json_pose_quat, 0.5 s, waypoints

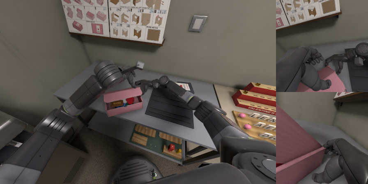R 597 -131 843, -2 56 -83, 77 53 34, 70, tips 15 4 124, 21 89 125, 4 89 125, -12 89 122, -28 92 108. L 481 -80 1051, 15 -40 -90, -97 9 -21, 60, tips 15 -9 124, 21 -84 125, 4 -84 125, -13 -85 121, -28 -87 109. Base. Head -12 44. Camera 94 -18 1380, 67 -15 -73, -21 -98 1
{"right": {"position": [0.597, -0.131, 0.843], "rotation": [0.133, -0.407, -0.865, -0.261], "gripper": 0.070, "thumb": [0.015, 0.004, 0.124], "index": [0.021, 0.089, 0.125], "middle": [0.004, 0.089, 0.125], "ring": [-0.012, 0.089, 0.122], "little": [-0.028, 0.092, 0.108]}, "left": {"position": [0.481, -0.080, 1.051], "rotation": [0.075, 0.641, -0.736, 0.207], "gripper": 0.060, "thumb": [0.015, -0.009, 0.124], "index": [0.021, -0.084, 0.125], "middle": [0.004, -0.084, 0.125], "ring": [-0.013, -0.085, 0.121], "little": [-0.028, -0.087, 0.109]}, "base": [0.000, 0.000, 0.000], "head": [-0.209, 0.777]}

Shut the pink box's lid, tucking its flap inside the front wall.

{"right": {"position": [0.589, -0.131, 0.843], "rotation": [0.129, -0.410, -0.865, -0.260], "ring": [-0.012, 0.090, 0.122]}, "left": {"position": [0.459, -0.086, 1.001], "rotation": [0.076, 0.640, -0.735, 0.208], "gripper": 0.059, "middle": [0.003, -0.083, 0.125], "little": [-0.027, -0.087, 0.109]}}
